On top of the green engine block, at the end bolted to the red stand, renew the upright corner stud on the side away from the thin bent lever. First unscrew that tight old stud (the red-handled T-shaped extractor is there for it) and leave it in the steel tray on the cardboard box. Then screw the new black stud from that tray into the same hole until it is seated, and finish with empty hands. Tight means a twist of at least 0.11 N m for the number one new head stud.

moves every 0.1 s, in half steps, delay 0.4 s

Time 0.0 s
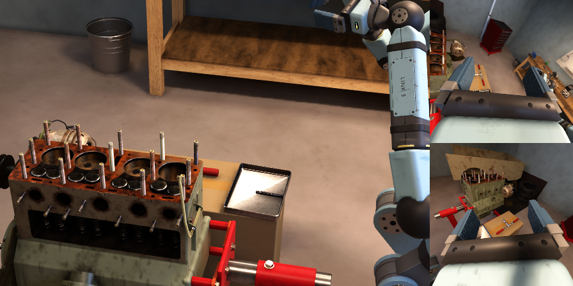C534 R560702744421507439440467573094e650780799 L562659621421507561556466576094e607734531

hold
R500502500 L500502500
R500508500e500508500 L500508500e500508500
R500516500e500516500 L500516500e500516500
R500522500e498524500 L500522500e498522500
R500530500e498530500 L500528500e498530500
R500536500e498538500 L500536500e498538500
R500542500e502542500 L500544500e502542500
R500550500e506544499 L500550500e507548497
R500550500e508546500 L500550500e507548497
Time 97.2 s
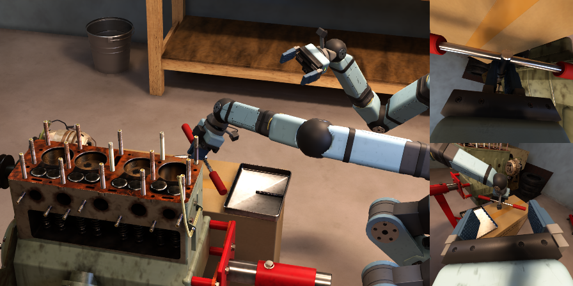C534 R560766744421507439440467573094e650844799 L484823701449585490528505404017e567757632

L502538500
L502526498
L502512500
hold
hold
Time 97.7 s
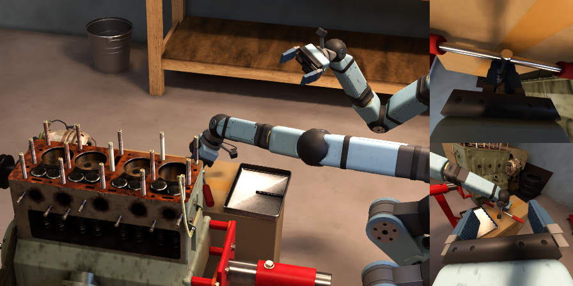C534 R560766744421507439440467573094e650844799 L483841706450586491517500402017e569770640

hold
L500496500500500500500
hold
hold
hold
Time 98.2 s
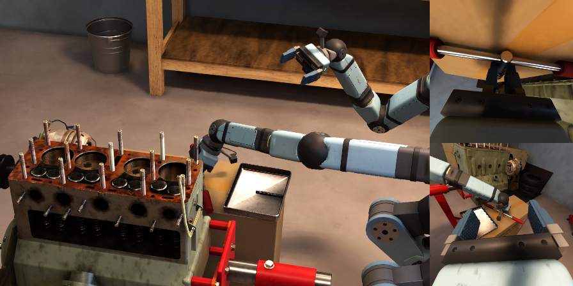C534 R560766744421507439440467573094e650844799 L483843706450586491518500402017e569771640

L500500500500500500513
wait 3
L500500500
L502482498
L502456498
L508426483508492502500
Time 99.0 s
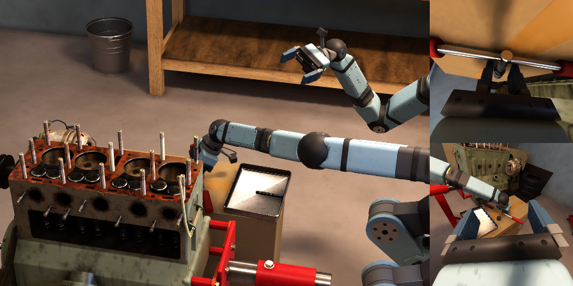C534 R560766744421507439440467573094e650844799 L483843707450586491517500402030e569771640

L517406467516486501500
L527406440528478504500
L537420422537468508500
L542430411541464507500
L542430409544464504500
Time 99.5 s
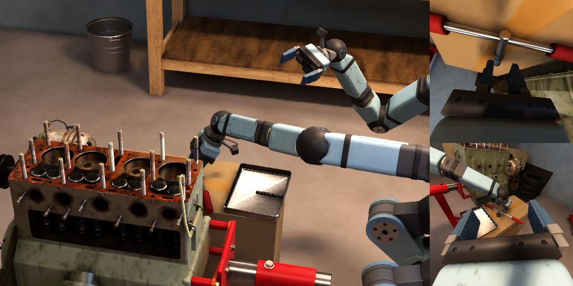C534 R560766744421507439440467573094e650844799 L485829703449586493523506403030e566759630

R500500500 L542430409545466502500
L542430409545466502500
L542432409545466500500
L544430409546466498500
L544430409548468496500e556492373
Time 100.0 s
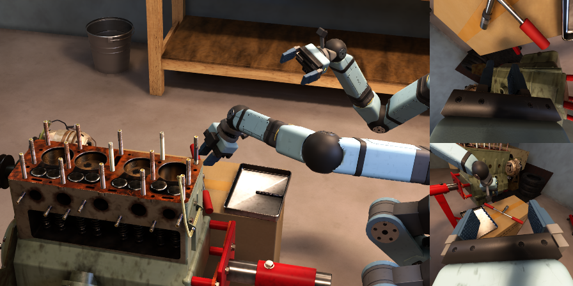C534 R560766744421507439440467573094e650844799 L496808680444582509549542424030e567742591

L542430411548468494500
L538430408547468492500
L533432405547470490500
L519434402548472488500
L506436397548472486500e576522412
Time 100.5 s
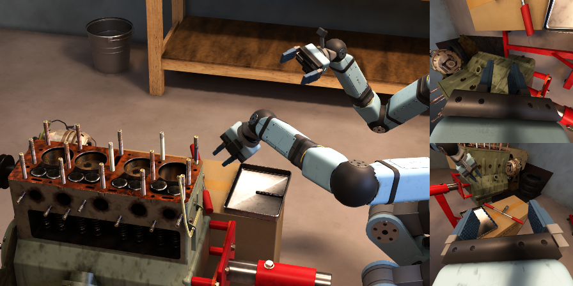C534 R560766744421507439440467573094e650844799 L508788655440575526568566467030e581739555

L496438395548474486500e576522422
L494438394548474486500e574522432
L492440394547474484500e570522442
L492438394547476482500
L492440394547478480500
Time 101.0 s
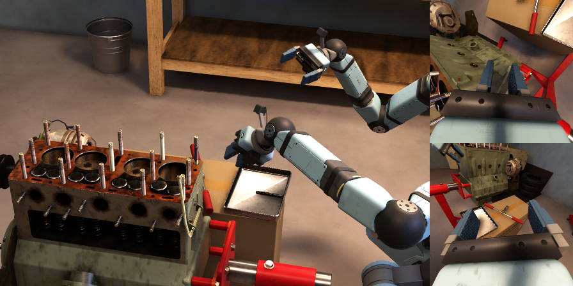C534 R560766744421507439440467573094e650844799 L512770628439567542578561517030e602745529

L492440398548480478500
L475454435548480476500
L455472482548480476500
L443492525537486481500e462488524
L445508547518494492500
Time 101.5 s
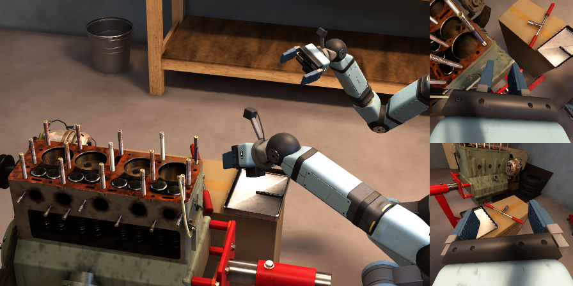C534 R560766744421507439440467573094e650844799 L511753599439555557578528556030e618751517

L455508547507498497500
L468510536
L484504519
L494502509
hold
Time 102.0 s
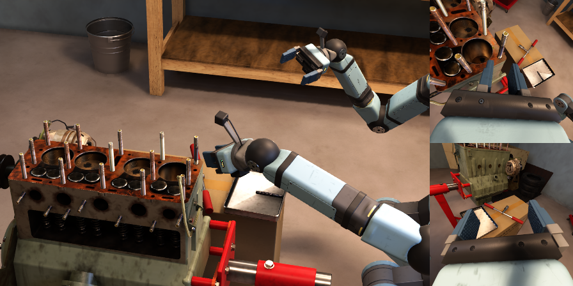C534 R560766744421507439440467573094e650844799 L497751603440547565573500568030e609750523

hold
L498500500
hold
hold
L489502512
L478502524
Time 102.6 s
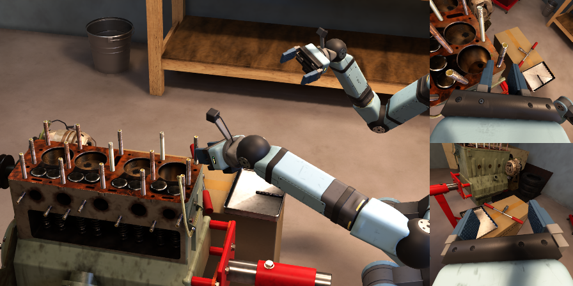C534 R560766745421507439441467573094e650844799 L495751606440547565573500568030e607749525

L478502526
L484500515
L492498507
hold
L500500500
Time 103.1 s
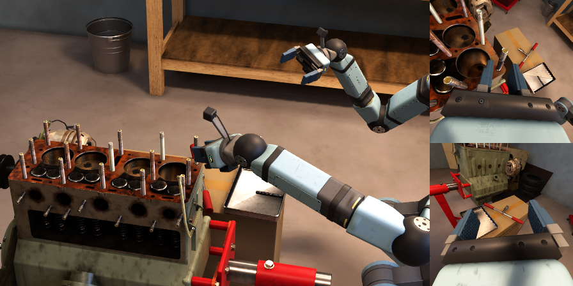C534 R560766744421507439440467573094e650844799 L492752609440547565573500568030e603748528

hold
hold
hold
L500500500500500500470
hold
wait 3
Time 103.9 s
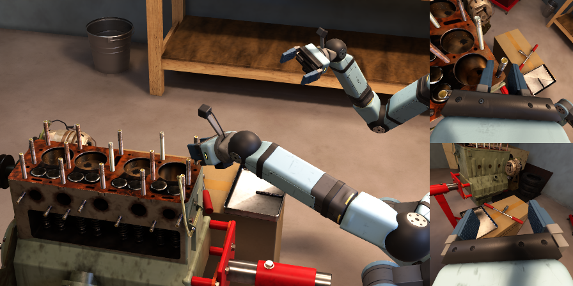C534 R560766744421507439440467573094e650844799 L490752611440547565573500568030e602748529

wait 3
L502500502500488500500
L502498502500464500500
L502496502500448498500
L502496502500446498500
L501494504500446500500e489482514
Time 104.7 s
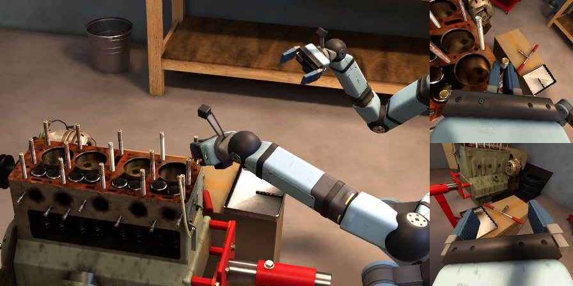C534 R560766744421507439440467573094e650844799 L490752610439547564572500569010e602747528

L501492504500438500500
L501490504502428500500
L499490504502420502500
L499490504501418504500e445460574
L499490504501418504500e446446589
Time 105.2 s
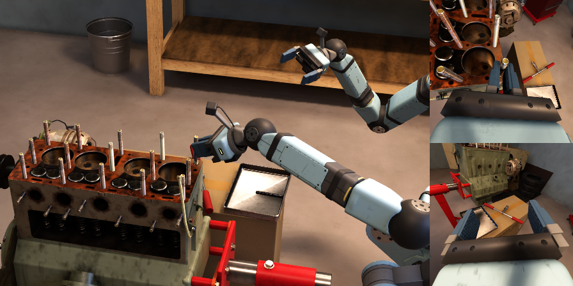C534 R560766744421507439440467573094e650844799 L490752611416548527531501595010e601740531

L499490504500420502500
L499490504500426502500
L500490502499434504500
L500490502499456504500
L500490502500482502500
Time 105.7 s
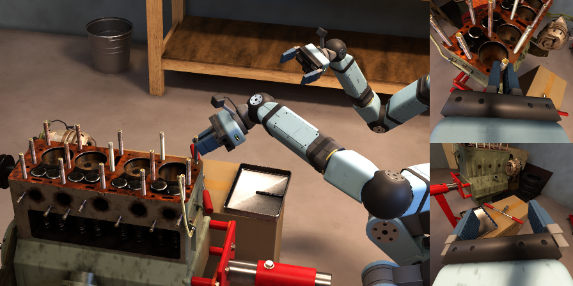C534 R560766744421507439441467573094e650844799 L490751611421548462457501590010e587729552

hold
hold
L502498500500500500500
hold
hold
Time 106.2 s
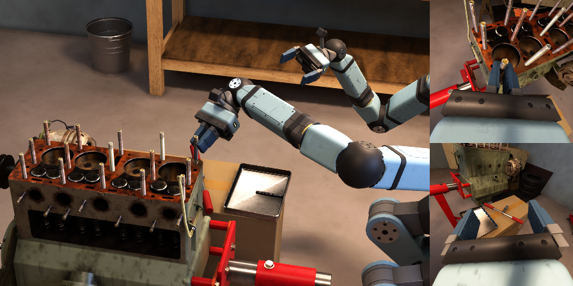C534 R560766744421507439440467573094e650844799 L490751611443548434424500566010e580728564

hold
hold
L500500500
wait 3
L500498500500500500510
L500494502500500502500
L500492502
hold
L500498500498508500500
L500502500498534500500
L500502498500562500500
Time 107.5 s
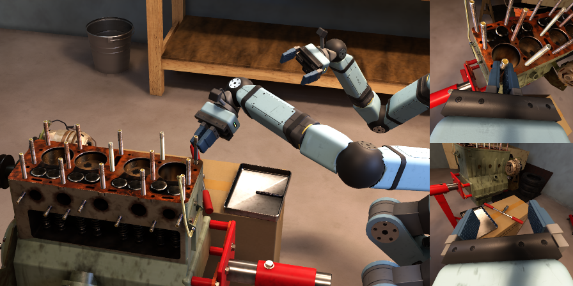C534 R560766744421507439440467573094e650844799 L490751611442548434424500565020e580728564

L501502496502582500500
L500502498502594500500e569532390
L502504498500598500500
L504502501500596500500
L500502500500582500500e549526443
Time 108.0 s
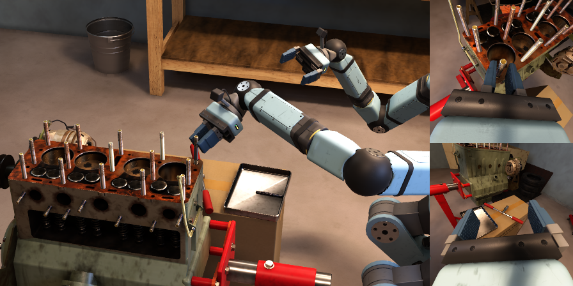C534 R560766745421507439440467573094e650844799 L490750611424547455450500586020e588731549

L500502498502566500500
L502500498502560500500e524512476
L498502498502558500500
L497500497502556502500e493548492
L498500500502552502500e482562500
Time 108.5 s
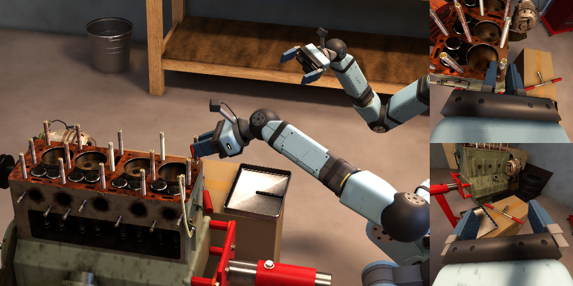C534 R560766744421507439440466573094e650844799 L490751611416548526530501596020e602739530

L500502498500532500500
hold
L502496502
hold
L498502498502500500480
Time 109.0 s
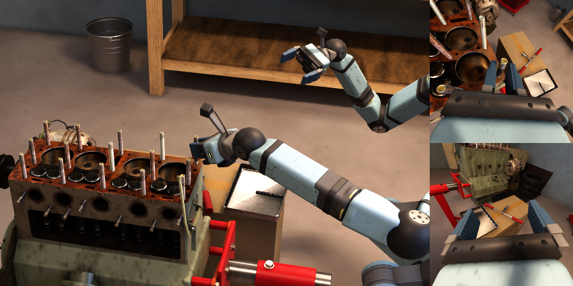C534 R560766744421507439440467573094e650843799 L490752610439547563572500570020e602749529

hold
hold
hold
hold
hold
